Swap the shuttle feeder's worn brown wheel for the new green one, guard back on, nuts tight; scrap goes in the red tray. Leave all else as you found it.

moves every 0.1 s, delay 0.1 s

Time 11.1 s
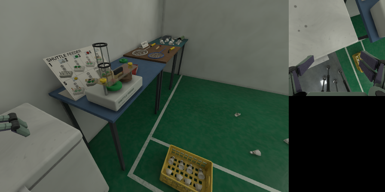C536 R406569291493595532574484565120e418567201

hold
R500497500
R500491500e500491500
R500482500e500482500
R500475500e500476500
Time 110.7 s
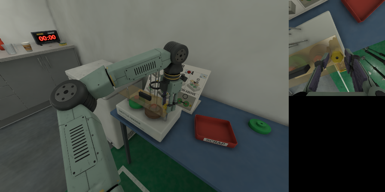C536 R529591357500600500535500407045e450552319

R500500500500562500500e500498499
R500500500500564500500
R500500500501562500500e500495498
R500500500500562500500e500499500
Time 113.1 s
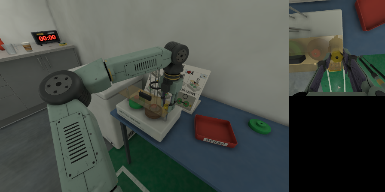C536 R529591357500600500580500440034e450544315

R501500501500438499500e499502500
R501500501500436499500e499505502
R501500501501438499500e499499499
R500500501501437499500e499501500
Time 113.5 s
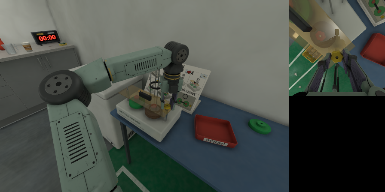C536 R529590357500600500597500523034e450543315

R500500501501438499500e499503501
R500500501501437500500e500500500
R500500501501438500500
R500500501501445500500e500495497
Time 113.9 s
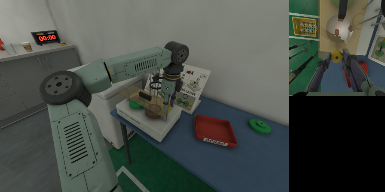C536 R529590357500600500545500590034e450544315

R500500501501456500500e499501500
R500500500501475500500
R500500500501490500500
hold
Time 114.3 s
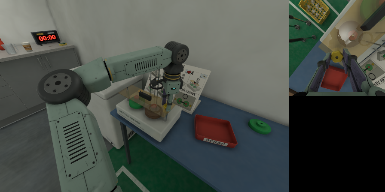C536 R529590357500600500494500600034e450542314

hold
R500500500501522500514
R500500500501544500510
R500499501501558500500e498522509
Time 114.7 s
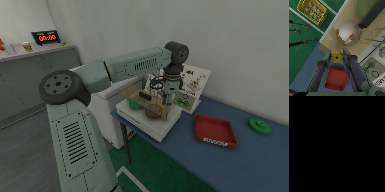C536 R529590357500600500513500599037e450543314

R500500500501561500500
R500500500500562500500
R500500500500563500500e501507504
R500500500500562500500
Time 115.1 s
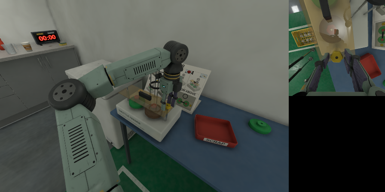C536 R529590357501600500584499554044e450551318

R500500500501561500500e500500500
R500501500501563500500e500500500
R500500500501564500500e500495498
R500500499500563501500e501499500
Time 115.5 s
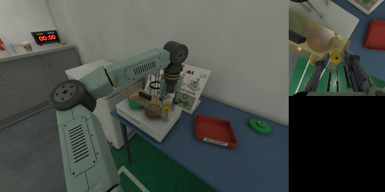C536 R529590357501600500595499469044e450552318

R499500500500562501500e502502502
R500500500500562500500e501500501
R500500500500563500500e500500500
R500500500500562500500e500497499
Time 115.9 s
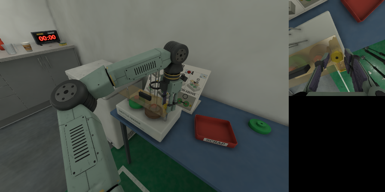C536 R529590357500600499537499407044e450552319

R500500500500563500500
R500500501500563500500e500498499
R500501500500563500500e500500500
R500499500500563500500e500495498
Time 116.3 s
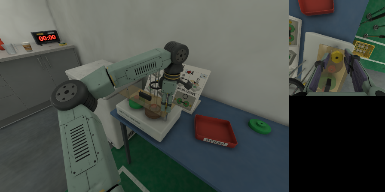C536 R529590357499600499450499413044e450552319

R501500500500562500500
R500500500500562500500e500498499
R500500500500562500500e499499499
R500499500501554500500
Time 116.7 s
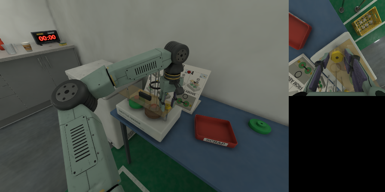C536 R529590357499600500401499484044e451552319

R500500500500539500480e499496498
R500500500500504500500e499484493
R500499500500466500500e500478490
R500499500500444500500
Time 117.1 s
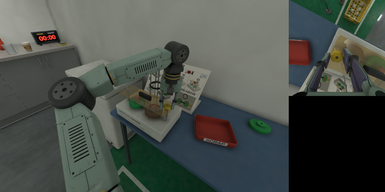C536 R529590357499600500401499515036e450550318

R500499500500439500500
R500499500500437500500e500493497
R500498500500437500500e500497499
R500498500500437500500e500501501
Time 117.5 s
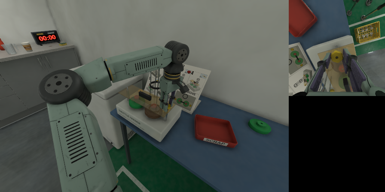C536 R529590357499600500424499435034e450543314

R500497500500437500500e500501501
R500497500500437499500e500500500
R500497500500438499500e500499499
R500496500500438500500e500497498
